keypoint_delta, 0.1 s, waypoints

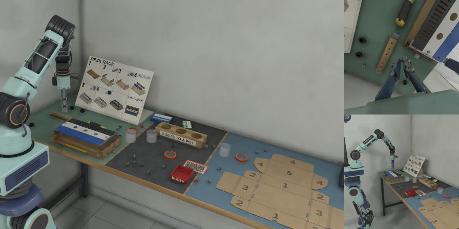R -470 854 1663, 0 100 1, 31 1 -95, 9. Base. Camera 962, 4 45 89, 100 -9 0

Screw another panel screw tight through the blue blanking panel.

R504500433492499480509499517 B500499500
